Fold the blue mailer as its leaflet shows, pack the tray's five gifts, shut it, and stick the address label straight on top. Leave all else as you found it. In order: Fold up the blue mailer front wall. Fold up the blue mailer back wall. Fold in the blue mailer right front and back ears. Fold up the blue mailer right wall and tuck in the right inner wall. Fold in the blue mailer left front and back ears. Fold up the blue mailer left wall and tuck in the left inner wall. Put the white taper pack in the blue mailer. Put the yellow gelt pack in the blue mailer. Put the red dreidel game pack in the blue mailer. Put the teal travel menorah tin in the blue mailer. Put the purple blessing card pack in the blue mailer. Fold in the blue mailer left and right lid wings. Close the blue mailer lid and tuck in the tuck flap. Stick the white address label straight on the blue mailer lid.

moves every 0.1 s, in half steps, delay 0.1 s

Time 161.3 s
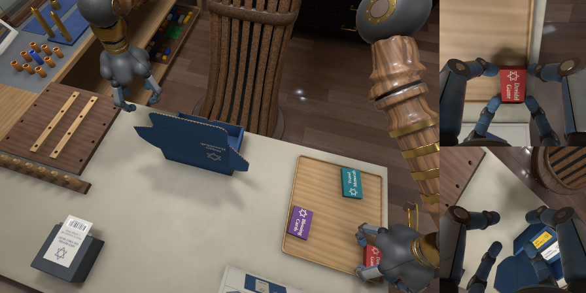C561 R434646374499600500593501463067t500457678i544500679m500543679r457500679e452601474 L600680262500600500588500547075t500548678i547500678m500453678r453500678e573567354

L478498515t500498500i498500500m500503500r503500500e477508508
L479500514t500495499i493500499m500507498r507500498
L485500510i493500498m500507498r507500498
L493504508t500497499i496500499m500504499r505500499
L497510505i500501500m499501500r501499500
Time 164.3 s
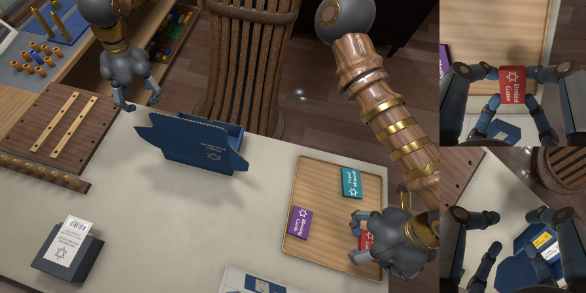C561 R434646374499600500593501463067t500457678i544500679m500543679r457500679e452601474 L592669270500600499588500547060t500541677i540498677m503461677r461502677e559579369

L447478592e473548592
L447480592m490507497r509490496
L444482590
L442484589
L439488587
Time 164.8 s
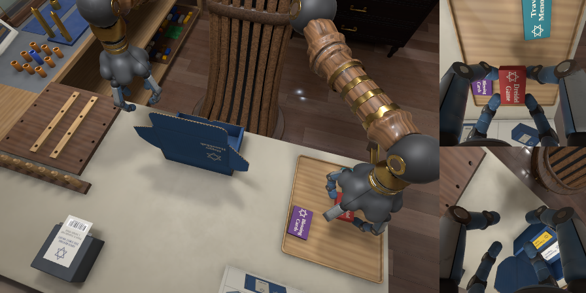C561 R434646374500600500593500463067t500457678i544500679m500543679r457500679e452601474 L577662294501600498588500547060t500541677i540498677m503461677r461502677e554593397

L435490585504498502500
L433492584
L433494582
L431494581
L427494579
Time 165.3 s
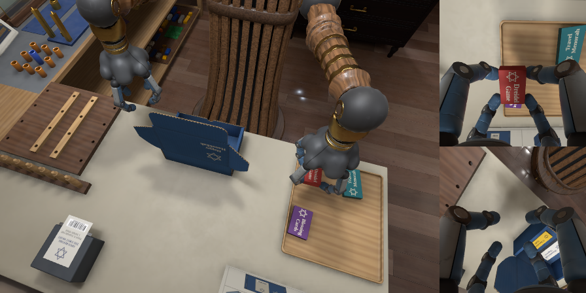C561 R434646374500600500593500463067t500457678i544500679m500543679r457500679e452601474 L560659317502600499588499548060t500541677i540498677m503461677r461502677e567601421

L423496574
L418496567503498504500
L411496559
L404498550
L401500539
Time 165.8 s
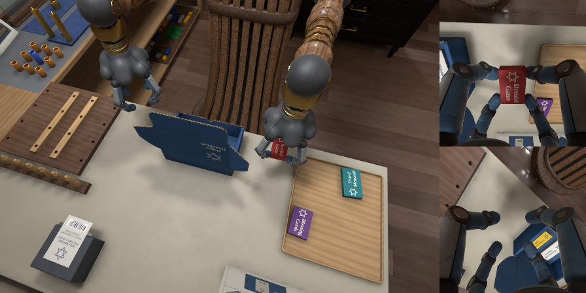C561 R434646374500600500593500463067t500457678i544500679m500543679r457500679e452601474 L538658336501600499587500549060t500541677i540498677m503461677r461502677e579601431

L399498531
L398498529
L400498529
L401498528
L401498528
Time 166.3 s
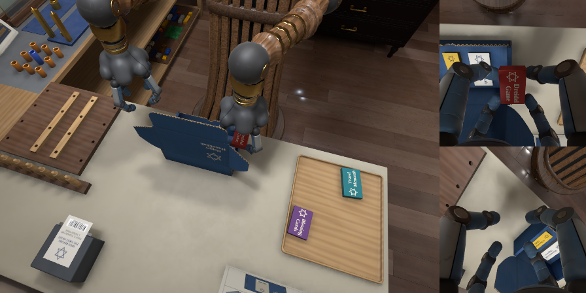C561 R434646374499600500593500463067t500457678i544500679m500543679r457500679e452601474 L510658344501600500587499549060t500541677i540498677m503461677r461502677e570601428

L401498528
L401498528
L401498528
L403498527e434488491
L436498517
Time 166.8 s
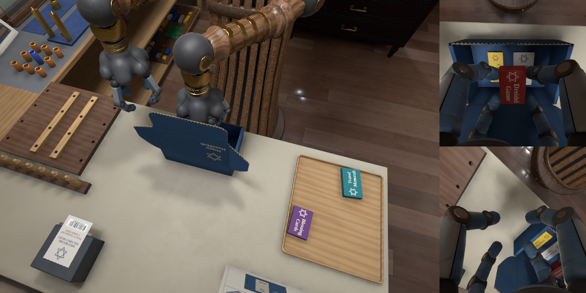C561 R434646374499600500593500463067t500457678i544500679m500543679r457500679e452601474 L482658352501600500587499549060t500541677i540498677m503461677r461502677e555600424

L476498510
hold
hold
hold
hold
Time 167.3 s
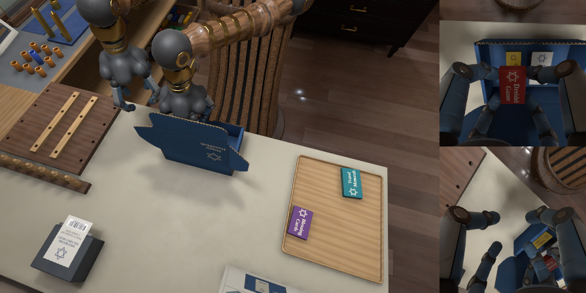C561 R434646374500600500593500463067t500457678i544500679m500543679r457500679e452601474 L473658354500600500587500549060t500541677i540498677m503461677r461502677e550598424

L503500499
L505502498
L504500500
hold
hold
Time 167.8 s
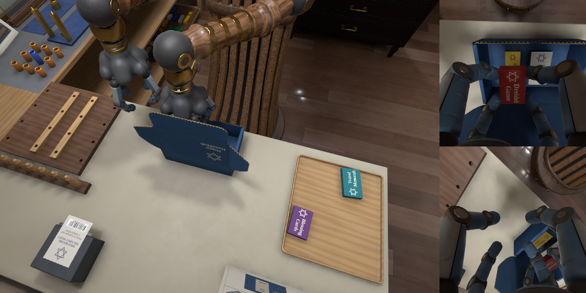C561 R434646374500600500593500463067t500457678i544500679m500543679r457500679e452601474 L473658354500600500587500549060t500541677i540498677m503461677r461502677e550599424

L502504501
L498536499
L496570498
L497580496
L500574496
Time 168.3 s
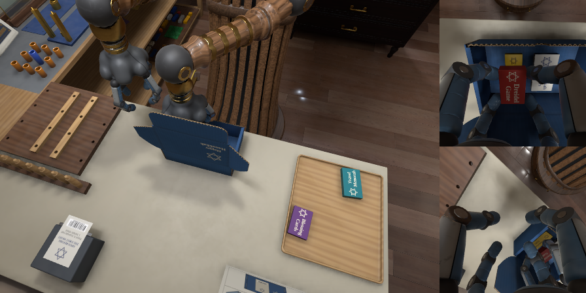C561 R434646374500600500593500463067t500457678i544500679m500543679r457500679e452601474 L473669353501600500587499549060t500541677i540498677m503461677r461502677e549598423

L502556496
L504534502t501495498i494507498m492506498r506493498
L504514502t500498499i498503499m497502499r502498499
L504504502t500501500i501500500m500499500r499500500
Lt500502500m500499500r499500500
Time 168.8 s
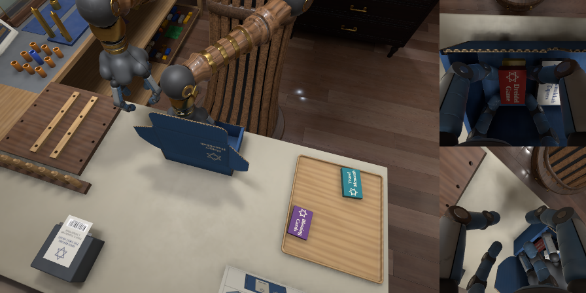C561 R434646374500600500593500463067t500457678i544500679m500543679r457500679e452601474 L473680352500600500587500549061t500541677i540497677m503461677r460503677e549598423

Lt500502500i502501500m499498500r498499500
Lt500502500m499498500
Li502502500
Lm499499500r499499500
Li502501500r499499500
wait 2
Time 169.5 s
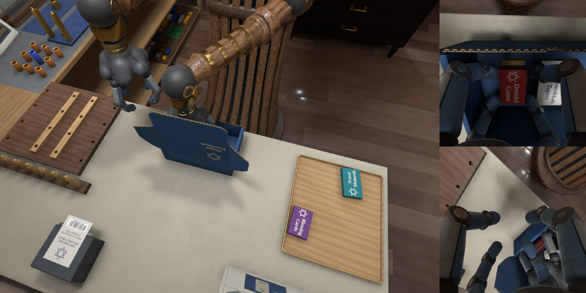C561 R434646374500600500593500463067t500457678i544500679m500543679r457500679e452601474 L473680352500600500587500549067t500544677i542498677m503458677r457502677e549598423

hold
L503454504i501501501
L506410506t500503500i504501501m500497500r498500500
L520402504t500510501i511501501m499489501r490499501
L542414498t500512501i513501501m498486501r487499501
L570444488i511501501m498488501r488498501
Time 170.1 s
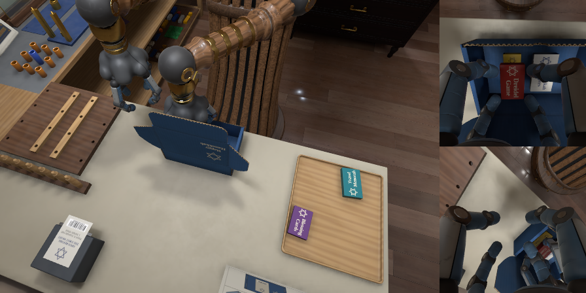C561 R434646374500600500593500463067t500457678i544500679m500543679r457500679e452601474 L474665353500600499587501549073t500548678i546498678m503455677r455502677e552599424

L593474480m498493501
L604492477
L605498475t500501501
L605500475
L604500477t500501500m500499500
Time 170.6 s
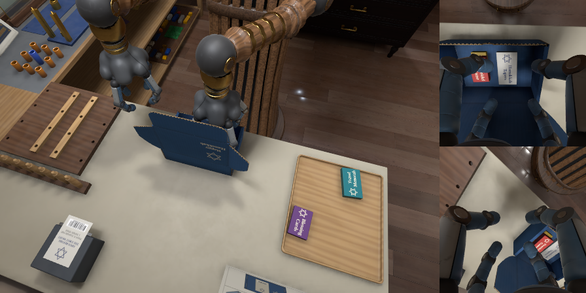C561 R434646374500600500593500463067t500457678i544500679m500543679r457500679e452601474 L498657348500600500587500549094t500557679i557499679m500443679r443500678e565601427

L601498478
L601498478
L602500476
L602502476499498497500e533498507
L600502475
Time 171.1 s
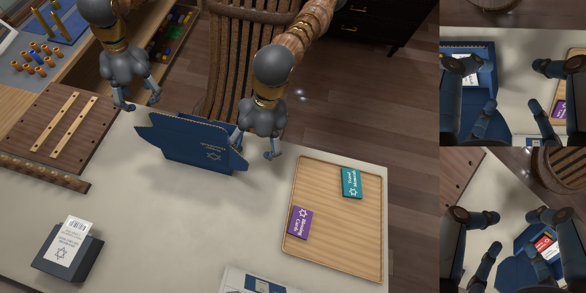C561 R434646374500600500593500463067t500457678i544500679m500543679r457500679e452601474 L526657341500600500587500549096t500558679i557499679m500442679r443500678e577601431

L598502474500498500500
L601504473500496500500
L599506472498496499500
L598508471498494499500
L596508470499494497500
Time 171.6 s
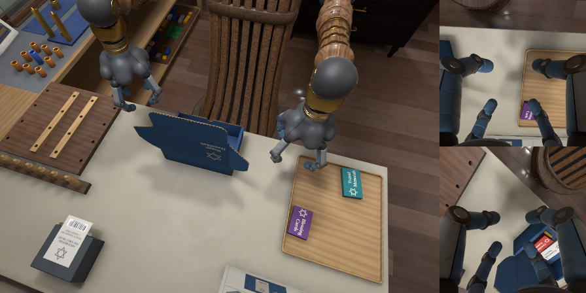C561 R434646374500600500593500463067t500457678i544500679m500543679r457500679e452601474 L555659333500600500586500551096t500558679i557499679m500442679r443500678e582601432

L597508469499494497500
L597508469498494499500
L597508469498494499500
L597508469499494497500
L597508469499494497500
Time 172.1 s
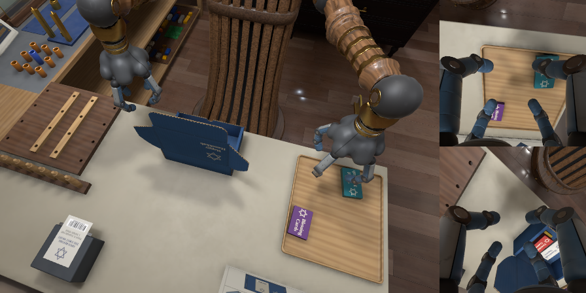C561 R434646374499600500593500463067t500457678i544500679m500543679r457500679e452601474 L582661324499600500583501556096t500558679i557499679m500442679r443500678e577601427

L589508471499494497500
L555504482
L516498495497498496500e486498488
L499496502
hold
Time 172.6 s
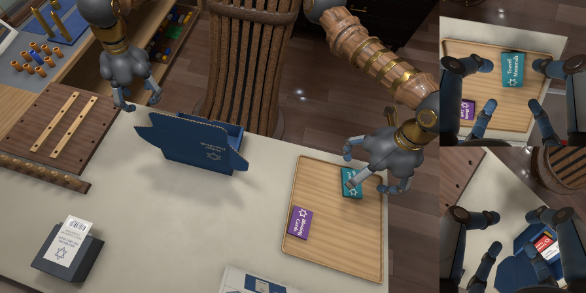C561 R434646374499600500593501463067t500457678i544500679m500543679r457500679e452601474 L600664318499600500581500559096t500558679i557499679m500442679r443500678e568600416

L499504502
L498534495500498500500
L499562490500496500500
L499564493
L499554497499498497500
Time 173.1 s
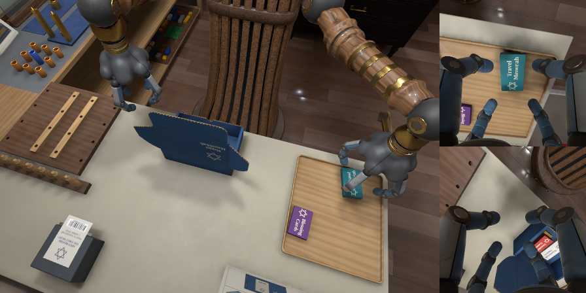C561 R434646374499600500593501463067t500457678i544500679m500543679r457500679e452601474 L600671316500600500580500560096t500558679i557499679m500442679r443500678e567599415

L500544500
L499534502
L499518502
hold
L501500503
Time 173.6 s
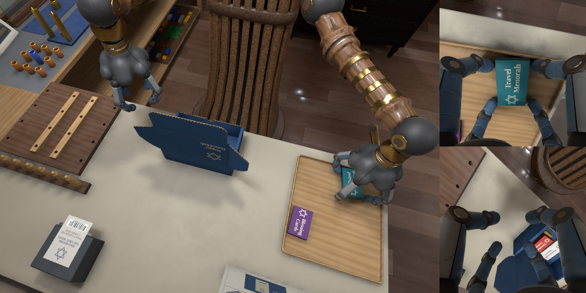C561 R434645374499600500593501463067t500457678i544500679m500543679r457500679e452601474 L600682316501600500579499561095t500557678i557499679m500442679r443500678e566599414

Lt500499500i498501500m500502500r502500500
Lt500493500i492501500m500508500r507500500
Lt500499500i498501500m500502500r501500500
Lt500495500i492500499m500508499r507500499
Lt500492498i486500497m500513497r513500497
Lt500489497i484500496m500516496r516500496
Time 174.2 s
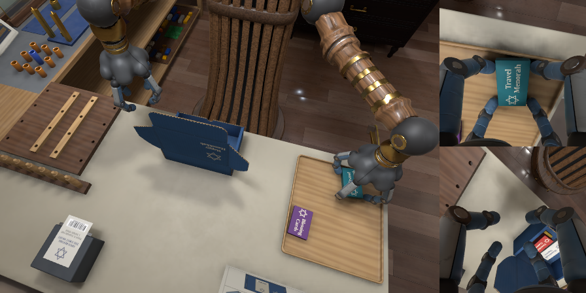C561 R434646374499600500593501463067t500457678i544500679m500543679r457500679e452601474 L600682316501600500579499561085t500552678i552500678m500448678r448500678e566599414

Lt500490498i486501497m499514497r514500497
Lt500491498i489503497r511497497
Li490505497m496510497
Lr509495498
Li490506497
hold
Li490507497m495510497r510494497
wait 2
L498498504i490508497m494510497r510493497
hold
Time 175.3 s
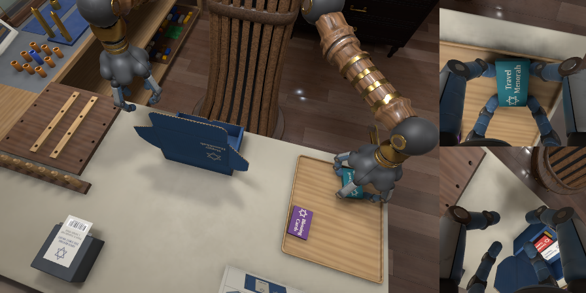C561 R434646374499600500593501463067t500457678i544500679m500543679r457500679e452601474 L600682316501600500579499561077t500549678i547498678m502453678r453502677e566599414

L498496504
Li490509497m493510497r510492497
L499498502
hold
L499480502
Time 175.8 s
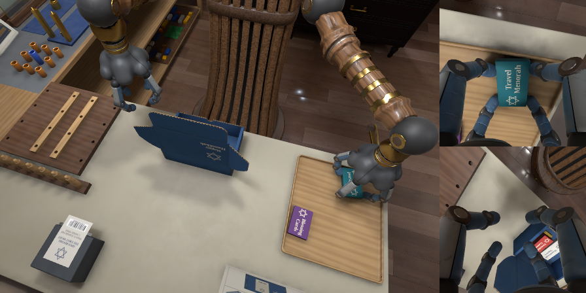C561 R434646374499600500593501463067t500457678i544500679m500543679r457500679e452601474 L600682316501600500579499561077t500549678i547498678m502453678r453502678e566599414

L498446504
L483428511
L456428522i489510497m491510497r510491497
L431440531
L415456535
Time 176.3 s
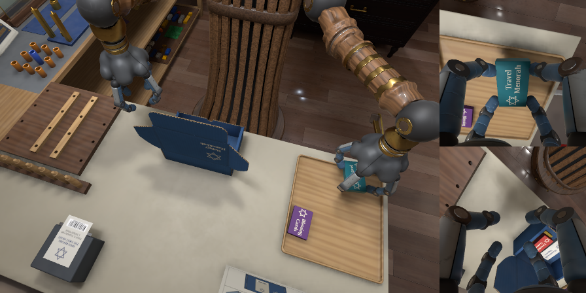C561 R434646374499600500593501463067t500457678i544500679m500543679r457500679e452601474 L595669318501600499579499561077t500549678i547498678m502453678r453502678e570600420

L406468538501502503500
L402474538501506503500
L401480539501508503500
L398488537503510504500
L398492536504510502500
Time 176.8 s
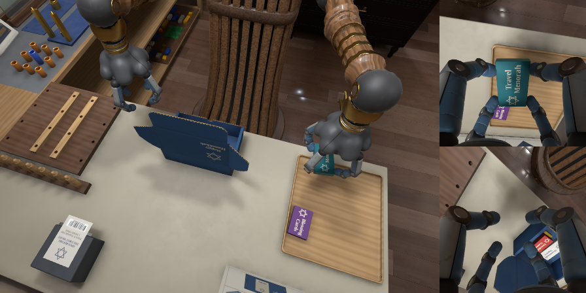C561 R434646374500600500593501463067t500457678i544500679m500543679r457500679e452601474 L570660327502600499581499558077t500549678i547498678m502453678r453502678e581601431

L397490535502510501500m490510497r510490497e503500499
L397492535501510503500e500500496
L398494533501508503500
L397496530
L398498529502502501500
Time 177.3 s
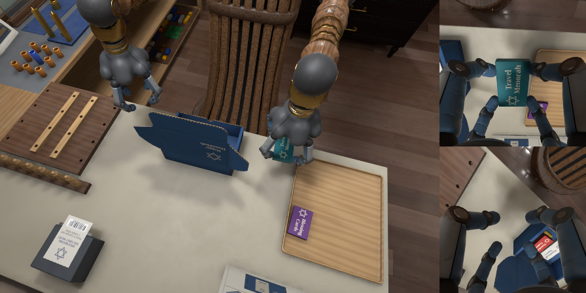C561 R434646374499600500593501463067t500457678i544500679m500543679r457500679e452601474 L541658336501600499586499551077t500549678i547498678m502453678r453502678e582601432

L396498528
L397498526
L399498527499502502500
L399498527
L399500527
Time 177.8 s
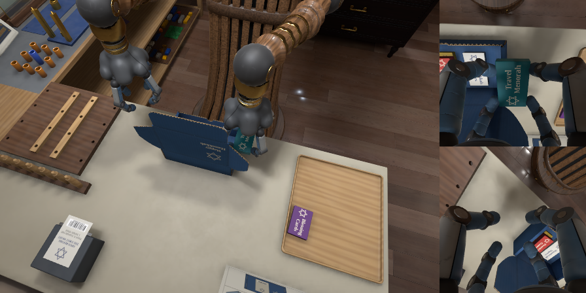C561 R434646374499600500593501463067t500457678i544500679m500543679r457500679e452601474 L513658344501600500587499549077t500549678i547498678m502453678r453502678e571601428

L399498527
L422498521
L464498512
L496498503
L504498500
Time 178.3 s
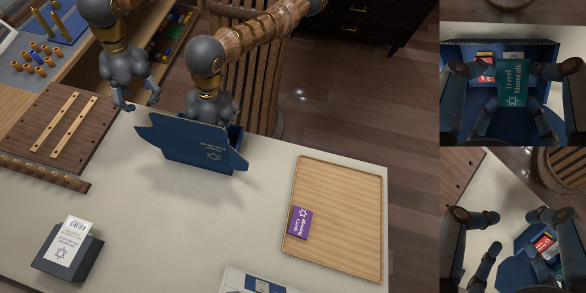C561 R434646374500600500593500463067t500457678i544500679m500543679r457500679e452601474 L490658349501600499587499549077t500549678i547498678m502453678r453502678e560600425

hold
hold
hold
L503500499
hold
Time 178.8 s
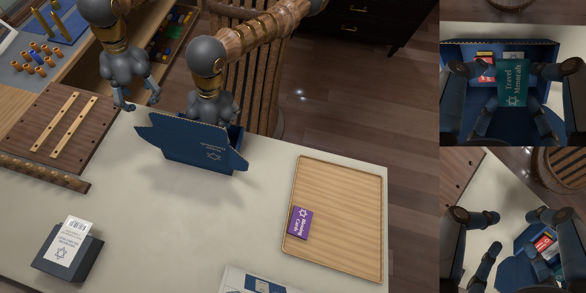C561 R434646374500600500593500463067t500457678i544500679m500543679r457500679e452601474 L491658349501600499587500549077t500549678i547498678m502453678r453502678e560600425

hold
hold
L500534500
L499570497
L499580497
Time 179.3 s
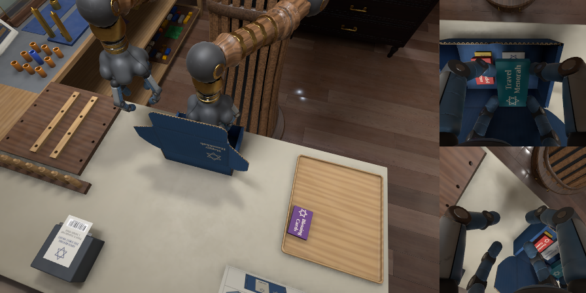C561 R434646374500600500593500463067t500457678i544500679m500543679r457500679e452601474 L491664348501600500587499549077t500549678i547498678m502453678r453502678e560600425

L499572497
L500554500
L502534501t500494499i492507498m493508498r508493498
L504514502t500498499i497503499m497503499r503498499
Lt500501500i501500500m500499500r499500500
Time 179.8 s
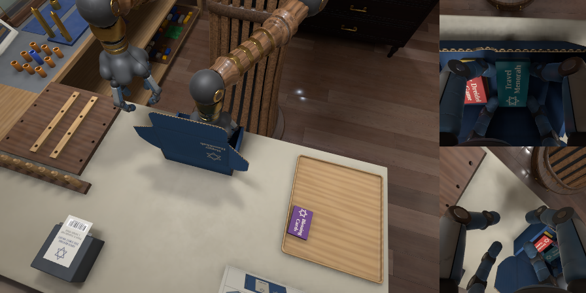C561 R434646374500600500593500463067t500457678i544500679m500543679r457500679e452601474 L490679348501600500587499549077t500549678i547498678m502453678r453502678e559600425

L504504502500500500500t500501500i501500500m500499500
Lt500502500i502501500m499498500r498499500
Lt500503500i502501500m499498500r497499500
Li502501500m499498500
Li502501500m499498500r498499500
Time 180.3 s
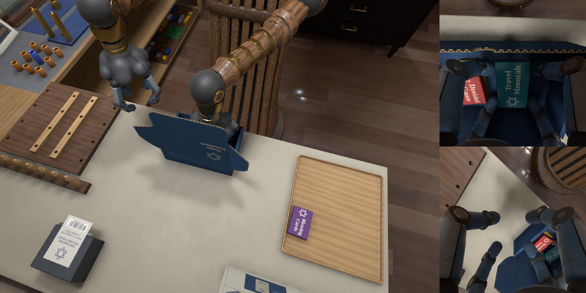C561 R434646374500600500593500463067t500457678i544500679m500543679r457500679e452601474 L490680348501600500587499549083t500552678i550498678m502450678r450502678e560600425

L501498503t500499500
Lt500499500
Li502501500m499499500r498500500
Lt500501500
hold
L502494501
L503474504m500499500
L504454505i501500501r499499501
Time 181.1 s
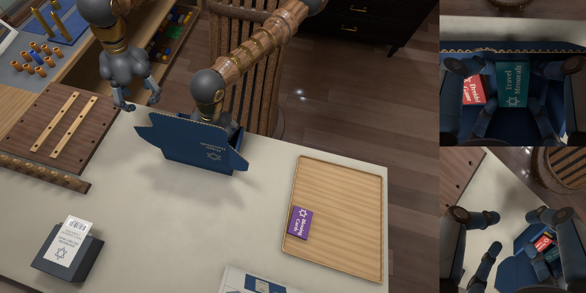C561 R434646374500600500593500463067t500457678i544500679m500543679r457500679e452601474 L490679348501600500587499549086t500553678i553499678m501448678r447501678e560600425

L504444505i501501501m499498501
L507440504502500501500t500504501i504501501m499495501r496499501
L525432500t500505501i505501500m499495501r495499500
L549428495i504500500
L576450487t500502500
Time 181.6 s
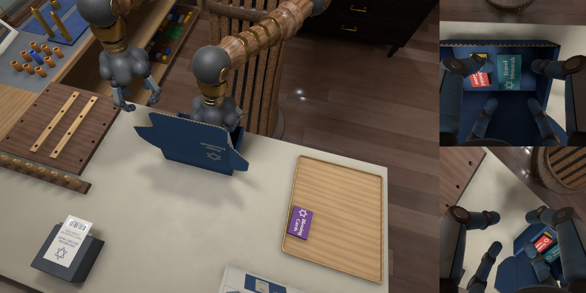C561 R434646374500600500593500463067t500457678i544500679m500543679r457500679e452601474 L494661348500600500587500549095t500557679i557500679m500443679r443500679e562601426

L596480479m500499500r499500500
L606496476
L606500476
L604502472e537500507
L601500466500502500500
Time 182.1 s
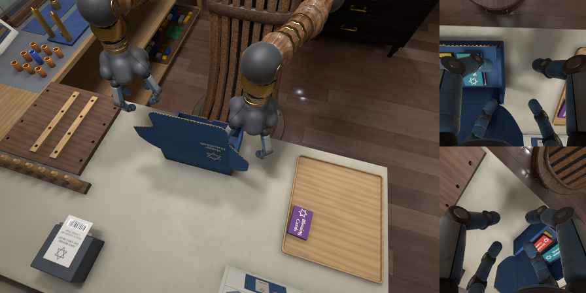C561 R434646374500600500593500463067t500457678i544500679m500543679r457500679e452601474 L521657342500600500587500549097t500558679i558500679m500442679r442500679e574601429

L592502452
L585506437498502499500
L568508425499504497500
L554508413499506497500
L538508405498506499500
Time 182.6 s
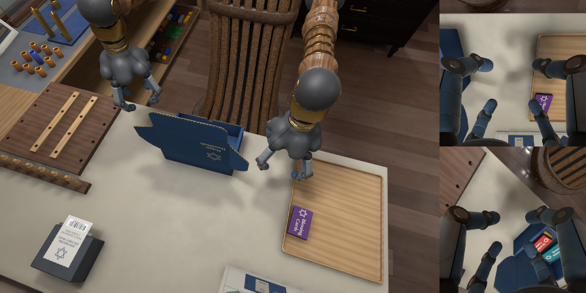C561 R434645374499600500593501463067t500457678i544500679m500543679r457500679e452601474 L544659325499600501589500546097t500558679i558500679m500442679r442500679e572601426

L530508400496506498500
L524510397497508496500
L522510398497508496500
L520508397496506498500
L519506403495506497500e460454405
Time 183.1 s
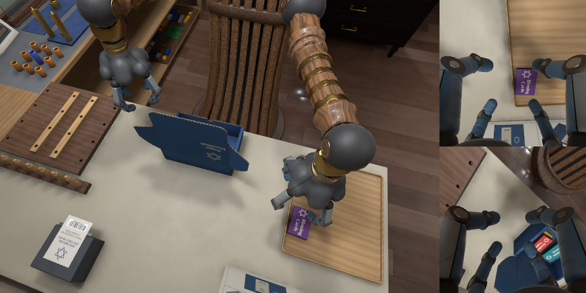C561 R434646374499600500593500463067t500457678i544500679m500543679r457500679e452601474 L551662297499600502592500539097t500558679i558500679m500442679r442500679e550594403

L512502440
L503496481
hold
hold
hold
